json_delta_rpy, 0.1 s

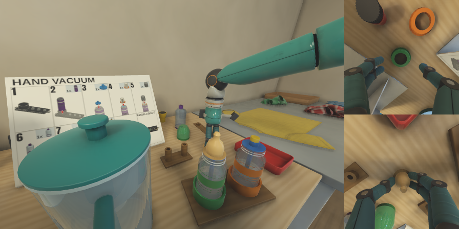R 569 -189 799, -3 1 -100, -96 28 4, 25, tips 0 -21 145, 12 21 146, -12 21 147. L 353 402 845, -2 2 -100, 87 -49 -3, 75, tips 0 47 145, 12 -46 147, -12 -46 147. Base. Head -5 21. Camera 200 -9 1063, 93 -9 -35, -10 -100 0

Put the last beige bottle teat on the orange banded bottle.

{"right": {"position": {"x": -1.0, "y": 0.1, "z": 12.0}, "grip": 0.08}}
